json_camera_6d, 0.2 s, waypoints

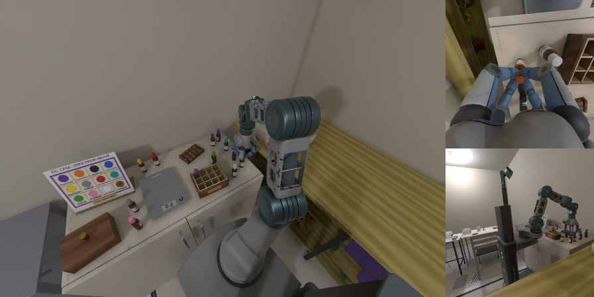R 106 35 830, 0 70 71, -95 -21 21, 13, tips 0 -16 157, 16 0 157, 0 16 157, -16 0 157. Base. Camera 711, 0 -70 -71
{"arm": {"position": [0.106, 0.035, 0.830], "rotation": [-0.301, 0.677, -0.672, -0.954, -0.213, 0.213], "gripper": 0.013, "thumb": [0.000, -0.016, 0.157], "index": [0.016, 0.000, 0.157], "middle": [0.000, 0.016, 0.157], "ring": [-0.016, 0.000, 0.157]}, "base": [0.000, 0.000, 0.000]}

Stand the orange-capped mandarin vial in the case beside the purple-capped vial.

{"arm": {"position": [0.102, 0.015, 0.807], "rotation": [-0.303, 0.678, -0.670, -0.953, -0.217, 0.211], "gripper": 0.000, "thumb": [0.000, 0.010, 0.139], "index": [-0.022, 0.000, 0.127], "middle": [0.000, -0.022, 0.127], "ring": [0.022, 0.000, 0.127]}, "base": [0.000, 0.000, 0.000]}
